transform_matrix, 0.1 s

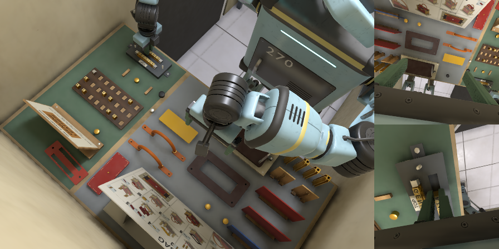R 191 -502 38, 1 0 -100, -100 2 -1, 10. L 459 -60 398, 0 0 -100, 0 -100 0, 110. Base. Camera 728 6 1115, -33 -16 -93, -62 78 9
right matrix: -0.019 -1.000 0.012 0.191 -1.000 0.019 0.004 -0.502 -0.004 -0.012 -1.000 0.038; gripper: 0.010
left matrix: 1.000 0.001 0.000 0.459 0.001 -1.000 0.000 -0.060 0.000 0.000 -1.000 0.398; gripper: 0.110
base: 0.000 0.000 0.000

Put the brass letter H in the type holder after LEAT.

right matrix: -0.019 -1.000 0.011 0.190 -1.000 0.019 0.003 -0.502 -0.003 -0.010 -1.000 0.038; gripper: 0.000
left matrix: 1.000 0.001 0.000 0.459 0.001 -1.000 0.000 -0.060 0.000 0.000 -1.000 0.399
